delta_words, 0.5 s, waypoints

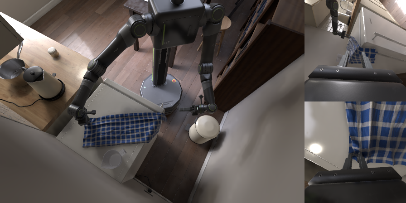R -441 1088 325, 0 100 1, 23 1 -97, 19. L 217 1047 395, -99 16 1, 15 95 26, 37. Camera 1103, 1 92 40, 100 -1 0

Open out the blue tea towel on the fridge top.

R right 1 up 5 near 2 tipaway 0 open 17 L right 0
